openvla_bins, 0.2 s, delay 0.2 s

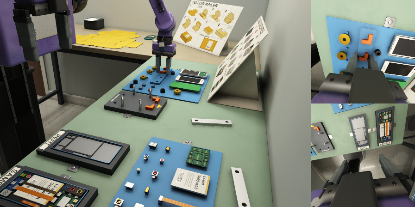R -226 -118 539, -4 89 46, -34 42 -84, 94. L 33 -150 1140, -4 89 46, 94 19 -29, 35. Base. Camera 411, 4 -89 -46

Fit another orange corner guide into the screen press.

128 128 128 128 128 128 255 128 128 128 128 128 128 0 128 128 128
